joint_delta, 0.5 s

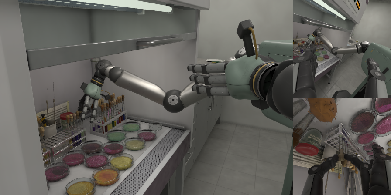R joints 56 12 37 64 6 -95 -148, 741 -517 970, 52 14 -84, -28 96 -2, 9, tips 0 -15 144, 23 82 144, 0 11 146, -23 82 144. L joints 120 68 -117 114 13 60 -153, 442 101 1263, -23 -97 -7, -95 21 25, 126, tips 0 76 145, 23 -74 147, 0 -74 147, -23 -74 147. Torso joints 701. Camera 763 520 1357, -30 -91 -30, -95 31 0

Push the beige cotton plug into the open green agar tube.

R504502496501500492504491t500510496i500500500m500484493r500500500 L501501500501500500500500
